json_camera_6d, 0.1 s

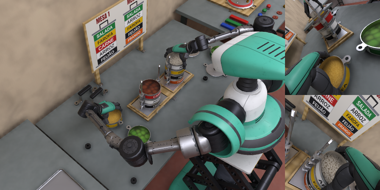R 179 -180 1527, -8 60 80, -76 -55 34, 96, tips 16 -12 122, 21 111 120, 4 109 124, -13 106 122, -28 105 102. L -159 119 1441, 6 59 81, -66 63 -41, 96, tips 16 9 123, 21 -111 120, 4 -111 123, -13 -108 121, -28 -104 102. Base. Camera 1201, 0 -65 -76
{"right": {"position": [0.179, -0.180, 1.527], "rotation": [-0.640, 0.585, -0.498, -0.764, -0.551, 0.336], "gripper": 0.096, "thumb": [0.016, -0.012, 0.122], "index": [0.021, 0.111, 0.120], "middle": [0.004, 0.109, 0.124], "ring": [-0.013, 0.106, 0.122], "little": [-0.028, 0.105, 0.102]}, "left": {"position": [-0.159, 0.119, 1.441], "rotation": [0.748, 0.509, -0.426, -0.661, 0.629, -0.409], "gripper": 0.096, "thumb": [0.016, 0.009, 0.123], "index": [0.021, -0.111, 0.120], "middle": [0.004, -0.111, 0.123], "ring": [-0.013, -0.108, 0.121], "little": [-0.028, -0.104, 0.102]}, "base": [0.000, 0.000, 0.000]}

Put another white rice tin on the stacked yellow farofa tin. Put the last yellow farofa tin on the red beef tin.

{"right": {"position": [0.179, -0.179, 1.528], "rotation": [-0.640, 0.586, -0.498, -0.764, -0.551, 0.335], "gripper": 0.092, "thumb": [0.013, -0.007, 0.123], "index": [0.021, 0.109, 0.121], "middle": [0.004, 0.105, 0.125], "ring": [-0.012, 0.102, 0.123], "little": [-0.028, 0.105, 0.102]}, "left": {"position": [-0.159, 0.119, 1.441], "rotation": [0.748, 0.508, -0.427, -0.661, 0.628, -0.411], "gripper": 0.091, "thumb": [0.013, -0.002, 0.125], "index": [0.021, -0.105, 0.123], "middle": [0.004, -0.104, 0.125], "ring": [-0.013, -0.102, 0.123], "little": [-0.028, -0.105, 0.102]}, "base": [0.000, 0.000, 0.000]}
